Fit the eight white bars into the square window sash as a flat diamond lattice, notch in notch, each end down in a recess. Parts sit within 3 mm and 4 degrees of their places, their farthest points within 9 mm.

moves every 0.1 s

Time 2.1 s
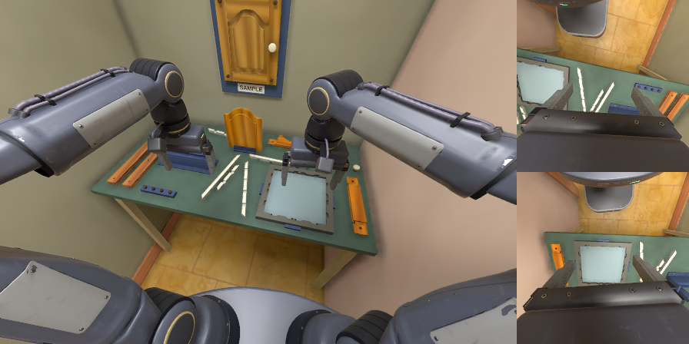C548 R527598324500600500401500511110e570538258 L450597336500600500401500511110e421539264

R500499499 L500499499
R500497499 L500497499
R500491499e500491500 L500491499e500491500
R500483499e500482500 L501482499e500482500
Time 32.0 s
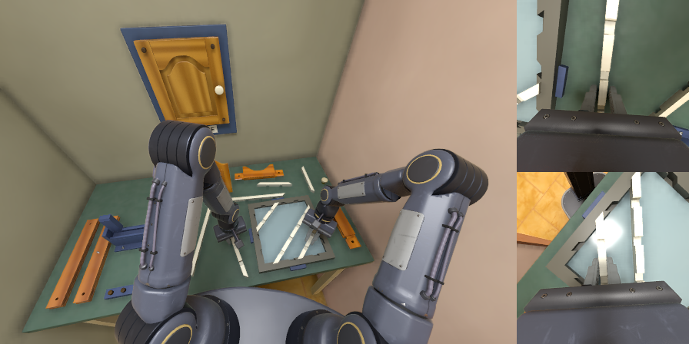C548 R546691326477593471418497557013e581571306 L470694328500600500409500460023e462559314

hold
hold
R499501500500500500500
R499501499
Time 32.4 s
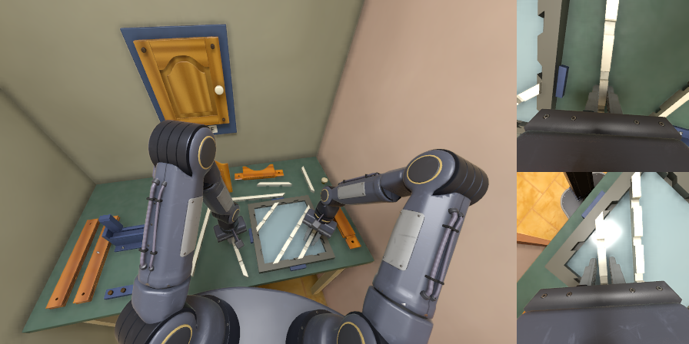C548 R546691326476593471418497557023e581571306 L470694328500600500409500460013e462559313

hold
hold
hold
R500491500e503496495 L500492499
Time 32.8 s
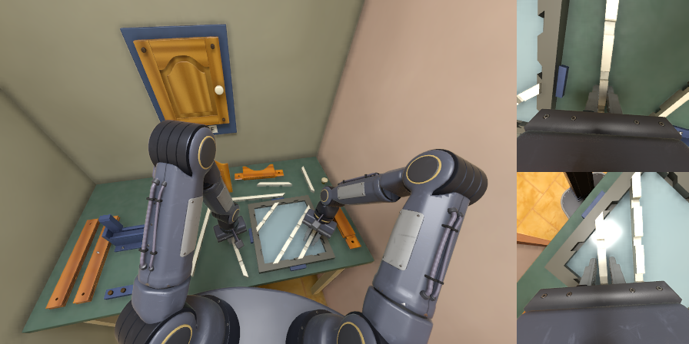C548 R546691326476593471418497557023e581571306 L470694328500600500409500460013e462559313

R500482501e503491491 L500483499
R501475509502497498500 L501473499500502500500
R503476520503494497500 L503469500500504500500
R506484536506490495500 L509476503500510499500
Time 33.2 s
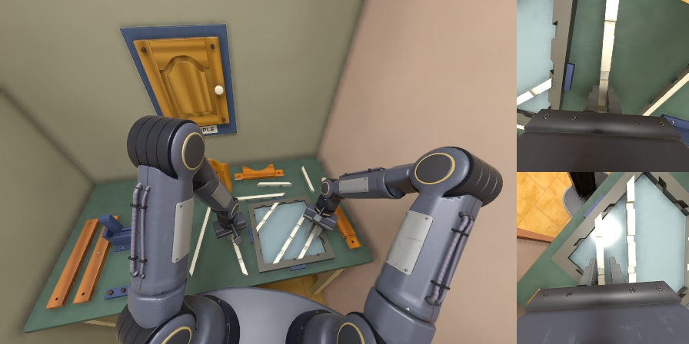C548 R546684328478593472416497554023e581567302 L470687328500600500408500461013e459552306

R509494548508487493500 L516487506500515498500
R509500556510485493500 L524496509501518498500
R510501558510485493500 L531499510501519498500e504507509
R510500558511484493500 L538500511501520498500e507510511
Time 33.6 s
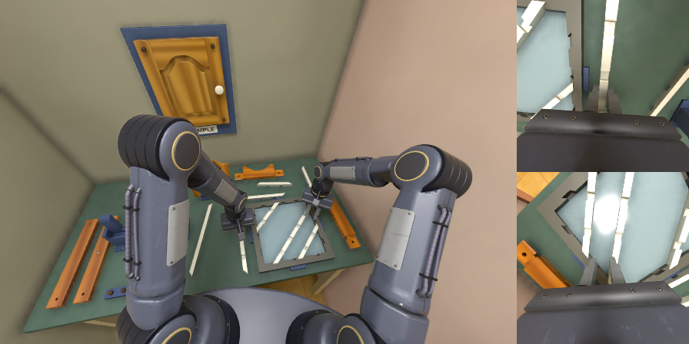C548 R551682352493598481406500535023e575571308 L480682332503600500401503485013e458552306

R510500558512484494500 L541500513500520497500e509511512
R509500558512484495500 L541500513500519497500e511513512
R509499558512484495500 L541499513500519498500
R508499558513484496500 L541499513500519498500
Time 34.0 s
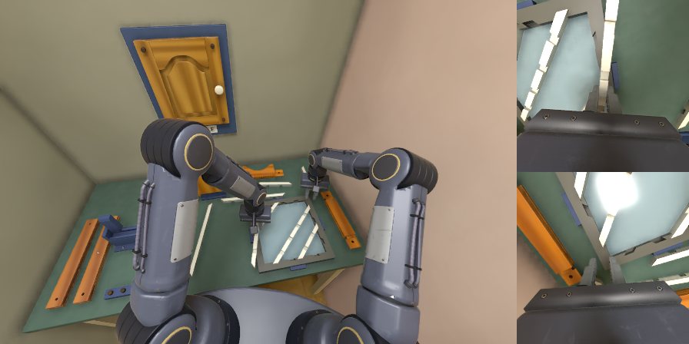C548 R555682376503600496401504513023e570579315 L496682337506600499401506513013e463556310

R508499559514483497500 L542499512500520497500
R508500559513483497500 L539499512499520497500
R507500555512485498500 L534500511499519498500
R506500545510488499500 L528502509499518498500
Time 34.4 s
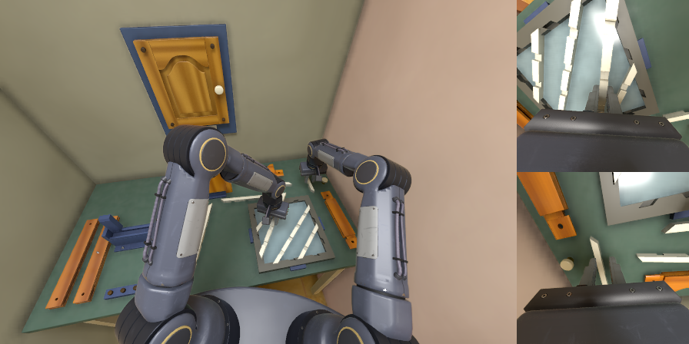C548 R557682397506599513400507493023e567590321 L511682342508600496407509537013e467563316

R504502530508492499500 L521505505500517498500
R501507516505495500500 L512510503500513498500
R500511505502498500500 L505512501500507499500
R500508500 L501509500
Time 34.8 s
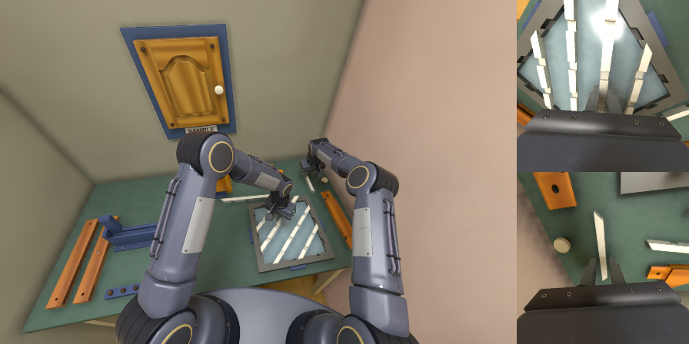C548 R559685408504598522402508483023e566597323 L519686344509599493418511556013e469569320

L501503499
hold
R499499498
hold
hold
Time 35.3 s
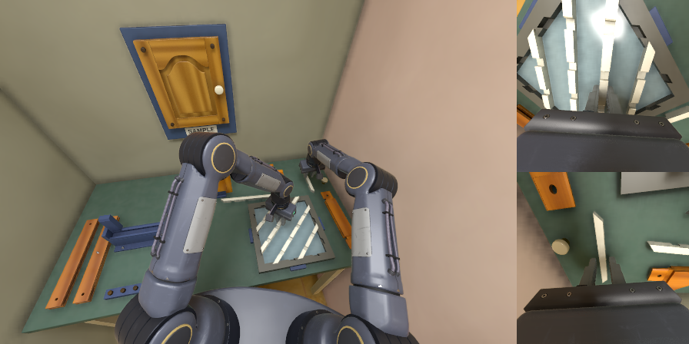C548 R559685408505597522402508484023e566597323 L519687344509599493418511556013e470569320

hold
L499499498
L499500497
L499503497
L499505499
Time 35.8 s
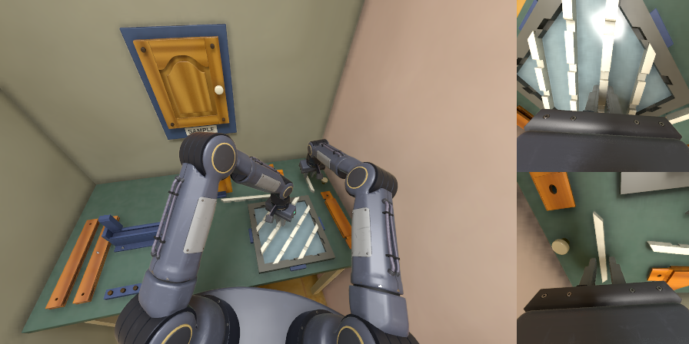C548 R559685408505597522402508484023e566597324 L519687344509599493418511556013e470569320

L499506499
L499505500500501499500
L498504500
L497502501500500500500
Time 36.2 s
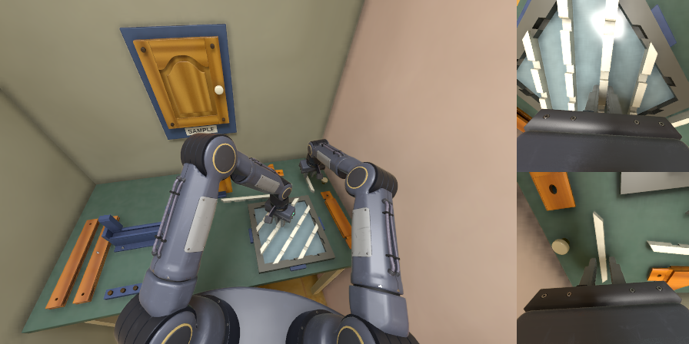C548 R559685408505597522402508484023e566597324 L519689344510599493419512557013e470571321

L496501501
L496501501
L497501501
R500500499 L498502500501500501500
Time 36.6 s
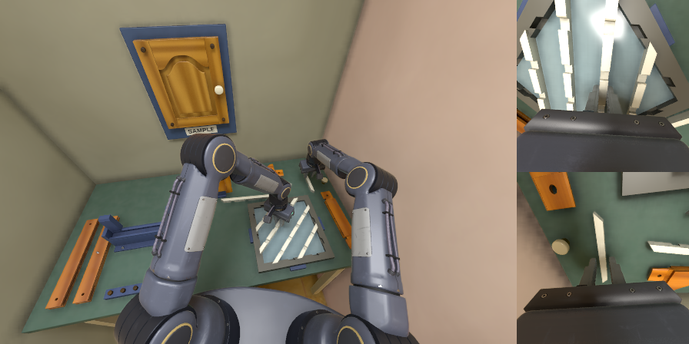C548 R559685408505597522402508484023e566597324 L518690345510599493418512557013e470571321

R500503500 L499503499503500504500
R501507501 L500503498504500506500
R501513502 L501503498504500506500
R501517503 L501502498504500505500
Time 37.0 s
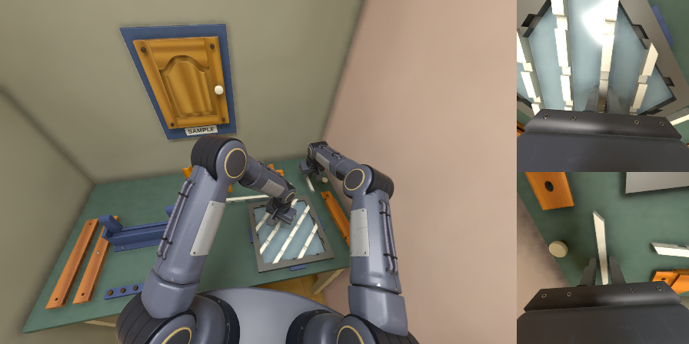C548 R560690409505597522402508484023e566600324 L518691344502600498418503557013e476571319

R500515503 L501502498
R500510501 L500502498501500501500
R499505500
hold
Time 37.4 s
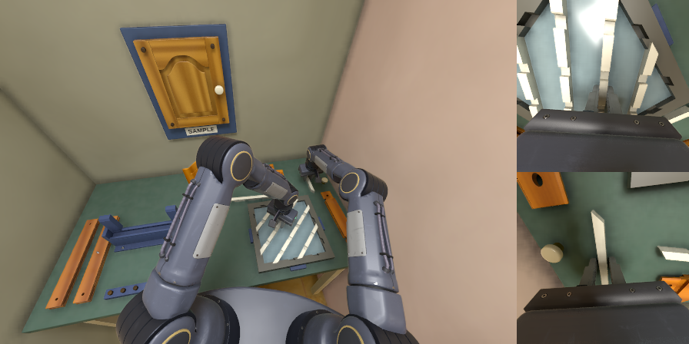C548 R560694410505597522402508484023e565605325 L518692344500600500418500557013e479571317

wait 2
R500498499500500499477 L500501499500500500510
hold
R499499499
hold
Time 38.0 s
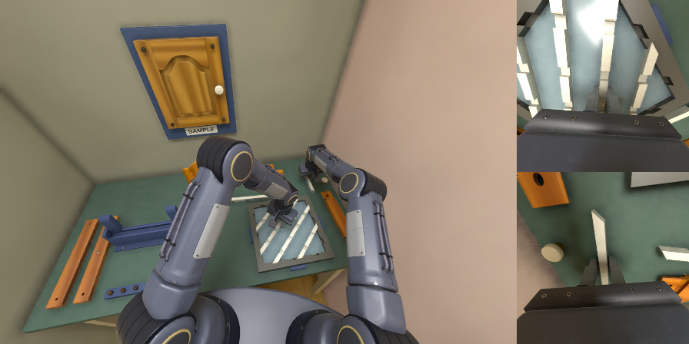C548 R560694410505597522402509484016e565605326 L518692344500600500418500557016e479571317

hold
L500500499
hold
hold
hold
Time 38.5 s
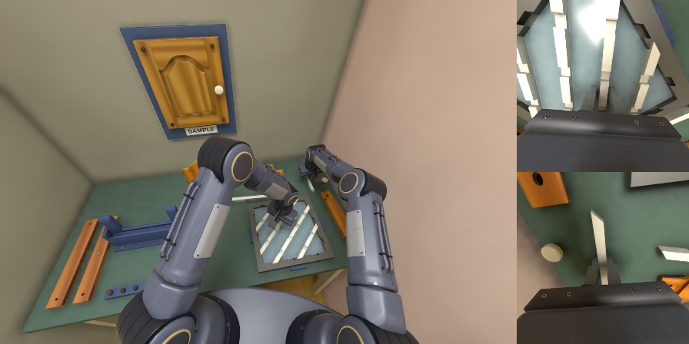C548 R560694410505597522402509484013e564605326 L518692344500600500418500557023e479571317

R500491499 L499490499
R499482498 L497481499
R498471496 L489475497500499500500
R495468491500499500500e506476493 L478475496500497500500
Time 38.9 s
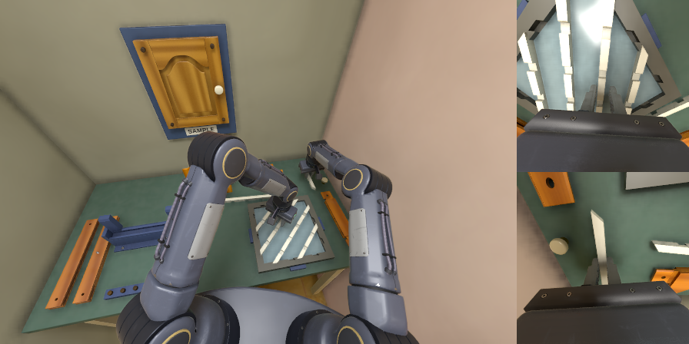C548 R559686410505597522402509484013e565600324 L516685344500600500417500556023e476567315

R490475481500496500500 L463483494500494501500
R484487468500494500500 L451493492501491501500
R477495457500491500500 L443498491501489502500
R474497452500488500500 L441499491501488502500
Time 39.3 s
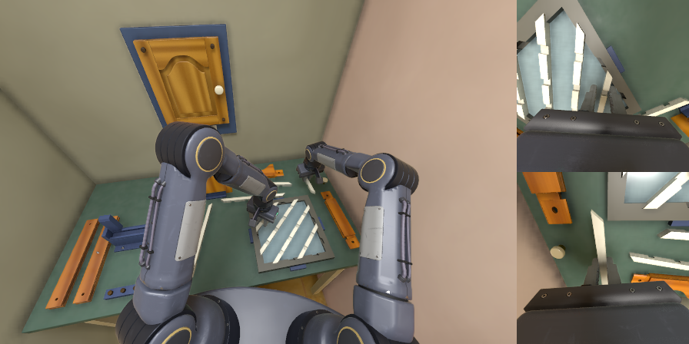C548 R552681396503597523404509474013e569585319 L496682341498600501411498545023e466559312

R473499449500487500500 L441500491501488502500
R473500448499486500500 L441500491501488502500
R473500448499486500500 L442499491501488502500
R473500449499486500500 L443499492500488502500
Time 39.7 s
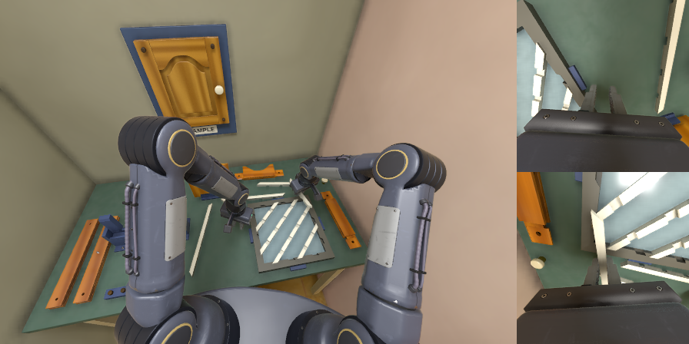C548 R543681378499597523410509458013e569572311 L475682338496600501405496531023e455553309

R474500450500487500500e496480486 L443500492500488502500
R473500450500487500500e494482487 L442500491500488502500
R473499451500487500500 L444499491501490502500
R473499450499486500500 L446499491501491502500
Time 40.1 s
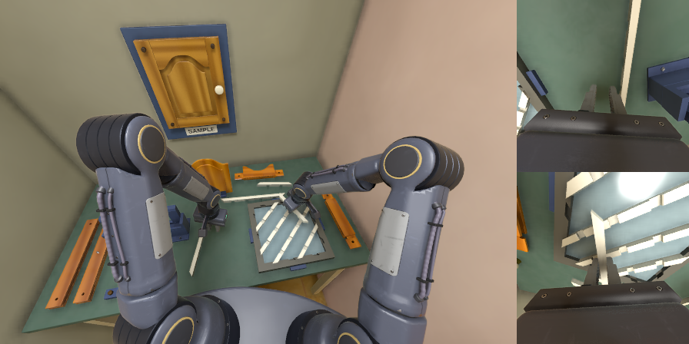C548 R531681356495597523421510440013e566563305 L449682334493600501401493514023e444551306

R474499450499486500500 L458501493500493502500
R474500449500487500500 L469503495500495502500
R474500450500487500500 L485508498500498501500
R475500451500487500500 L495511498
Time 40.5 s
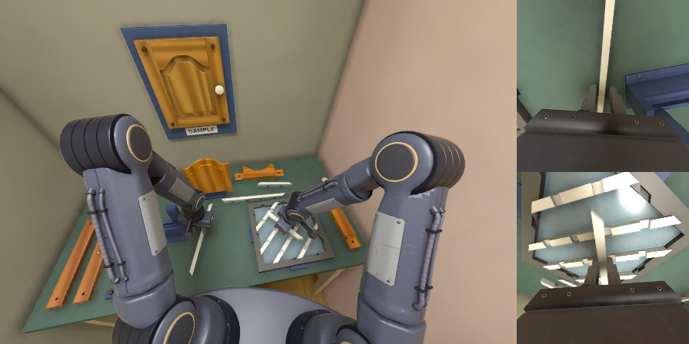C548 R520681335490597521434510425013e556556300 L438684333492600500401492507023e438552306

R477502454500489500500 L500508499
R479505458500491500500
R484510469499494500500
R491512482
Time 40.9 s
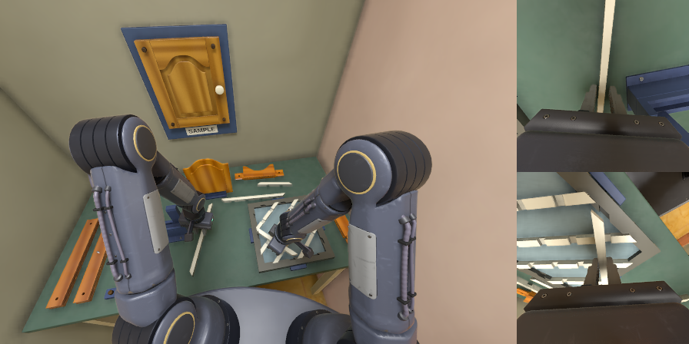C548 R512683322488597520443510419013e538551295 L438686333492600500401492508023e439553308

R498509493500499500500
hold
R501500499
hold
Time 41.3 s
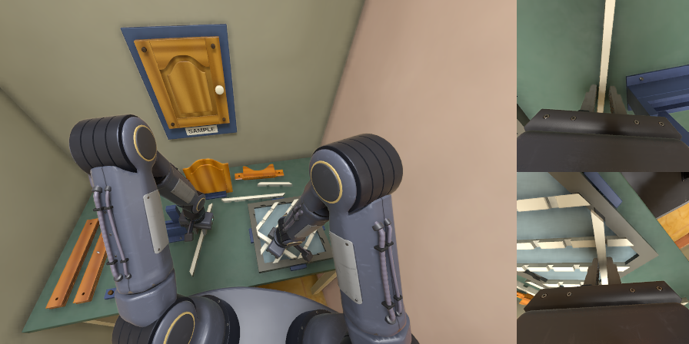C548 R512685320488597520443510418013e528552292 L438686333492600500401492508023e439553308

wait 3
L501500499
R501500499
hold
R501500499 L501499499
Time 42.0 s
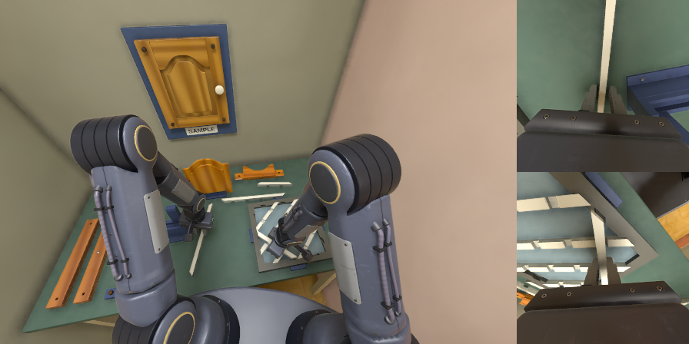C548 R512685320488597520443510418013e528552292 L438686333492600500401492508023e439553308

R501500499
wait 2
R500502499499500500500
R500505499498500501500
R501505500
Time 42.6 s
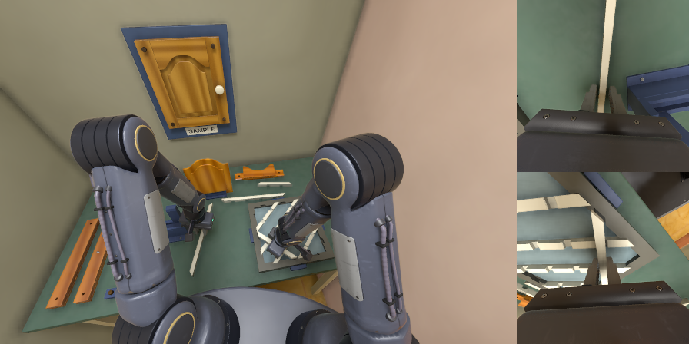C548 R512686320488598518443508418013e530553295 L438686333492600500401492508023e439553308

R500504499
R500505498500500500500
R500507498e472507496
R500505498e477505496
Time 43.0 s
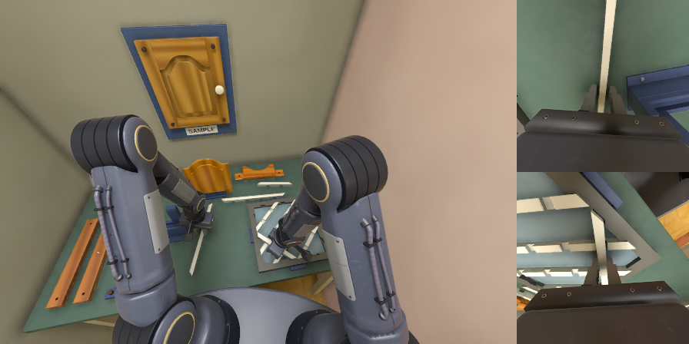C548 R512689320487598518443508418013e524555294 L438686333492600500401492508023e439553308

R499502497
R498502496498500501500
R498502495497500502500
R499502496495500504500e560506528
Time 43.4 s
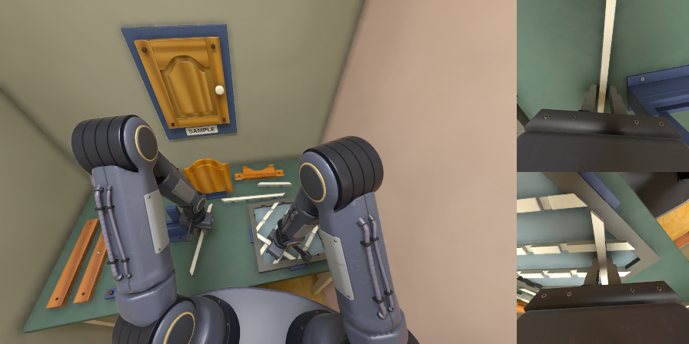C548 R512689320487598517443507418013e526555296 L438686333492600500401492508023e439553308

R499501497494500504500e577513532
R500501499495500504500 L501501499
R500503500 L500505499500499500500
R501504500 L498511498
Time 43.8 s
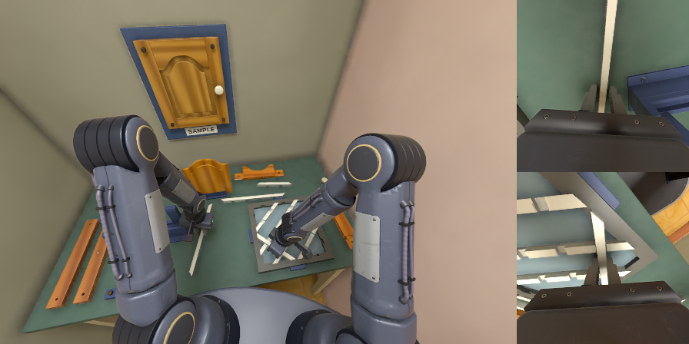C548 R511690319482598510443498418013e547559304 L438687333492600500401492507023e439554309

R501506501 L498517499
R501506501 L499517500
R501505501 L499513500
R501504500500500500500 L499507499
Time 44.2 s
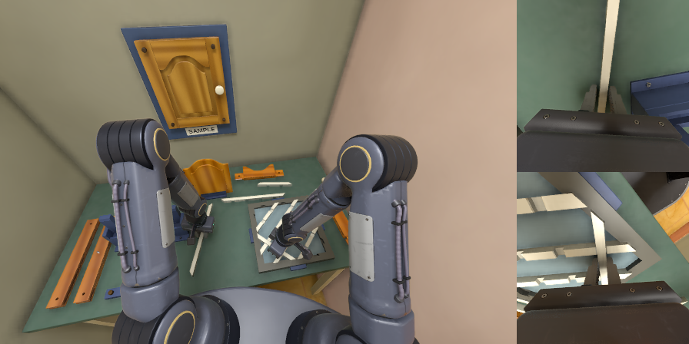C548 R512692320482598511443499418013e545560305 L438693333492600500401492507023e441559315

hold
hold
hold
R501502500
R501501499500500500510 L501499500501500500477
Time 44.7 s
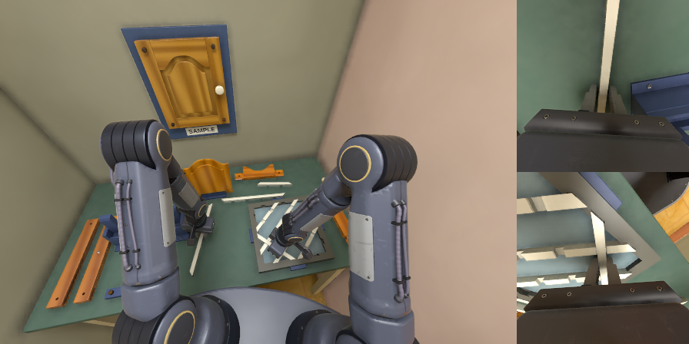C548 R512692320482598511443498418013e545560305 L438694333492600500401492507023e441560316

R501500499
hold
hold
hold
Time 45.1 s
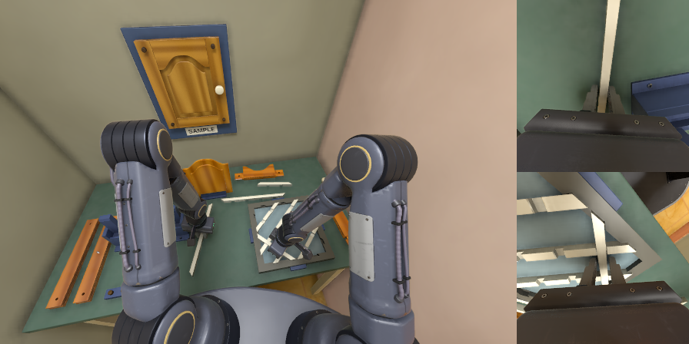C548 R512692320482598510443498418023e545560305 L438694333492600501401492507014e442559315

hold
L500500499
hold
hold
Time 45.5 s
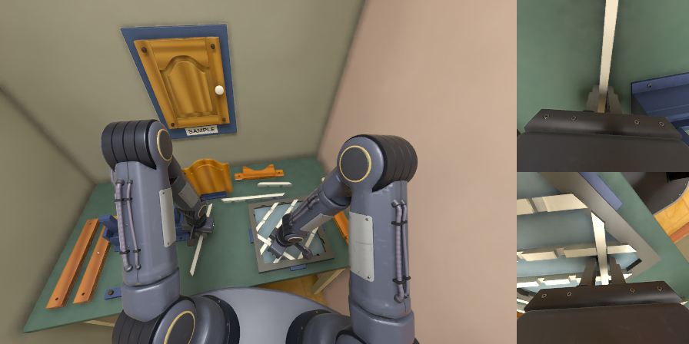C548 R512692320482598511443498418023e545560305 L438694333492600501401492507013e442559315

R500493499 L500492499
R501486499 L500483499
R507478495500500499500 L502473499500501500500
R514474490499500498500 L504469499499503500500
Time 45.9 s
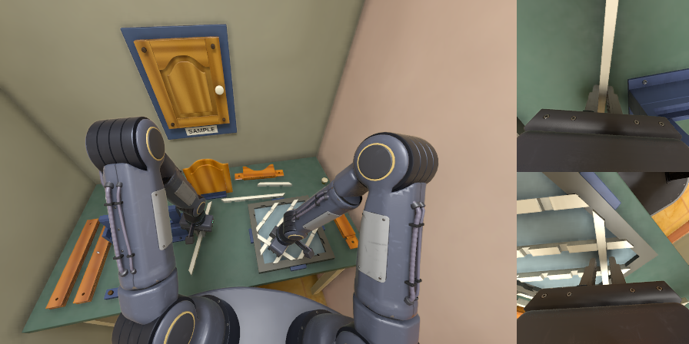C548 R512687319483598511443499418023e553558303 L438689333492600501401492507013e440555310

R526478483498500496500 L507475500500509500500
R536487478497500495500 L512486501500514499500
R543493475496500493500 L519495502500518499500
R544495474495500492500 L524498504499519499500
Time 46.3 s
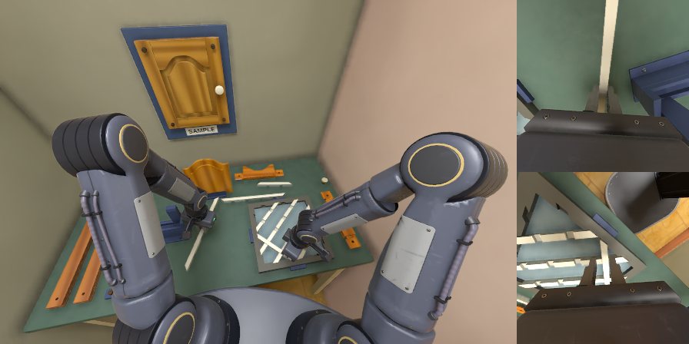C548 R524680313488599508443499418023e566552294 L441682334493600502403493521013e438550304

R543495474495499492500 L529500504499519498500
R540495475496500493500e522494480 L532500504499519498500
R531496481497500495500e517496483 L534500504500519498500
R520497488498500497500e510498489 L534499504500519498500
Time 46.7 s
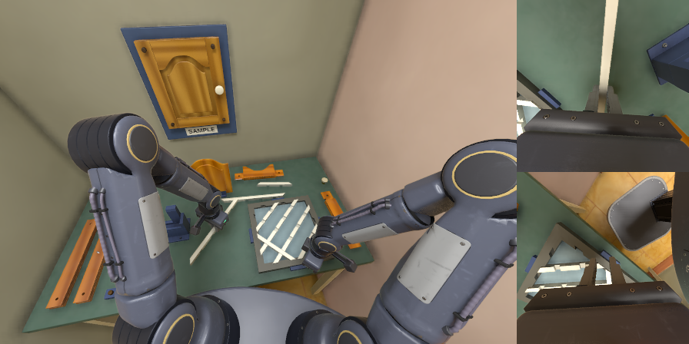C548 R541678302499600501443500418023e574550286 L455682336496600502413495550013e441552307

R509498494 L534499504499519498500
L533499504499519498500
L533500505499520499500
L532500504499519499500e506508510
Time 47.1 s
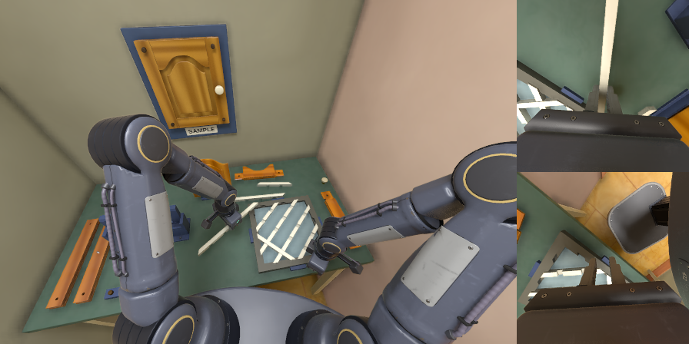C548 R544678301500600500443500418023e575549284 L469682338498600501430498572013e444554310

L533499504499519499500
L533499504499519498500
L532499504499519499500
L532500504499519499500
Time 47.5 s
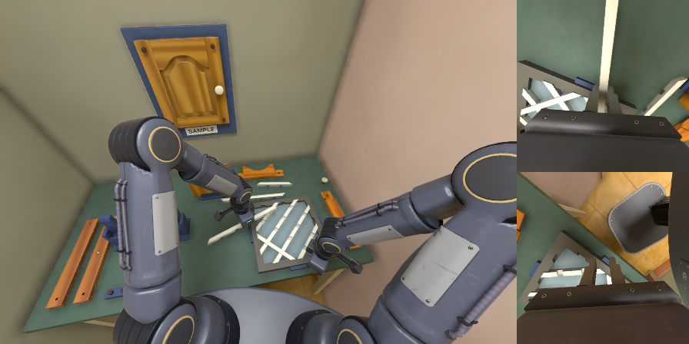C548 R544678301500600500443500418023e575549284 L482682340500600500452500588013e448557314

R500500499 L533499504499519499500
L533499503498519499500
L533499504498519499500
L533500504499519499500
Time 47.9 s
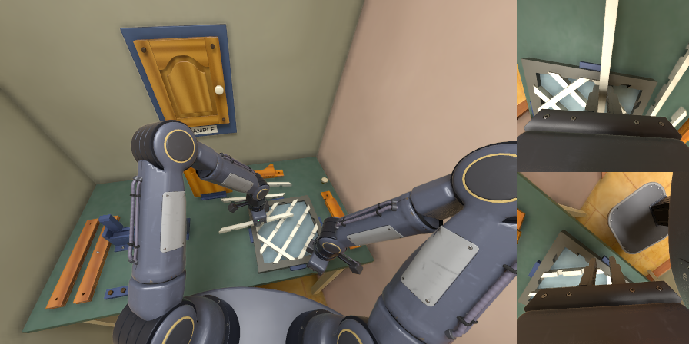C548 R544678301500600500443500418023e575549284 L496682342500600497478503598013e452562318

L532500504499519499500
L532499503499519500500
L532499504499519500500
L532499504499519500500
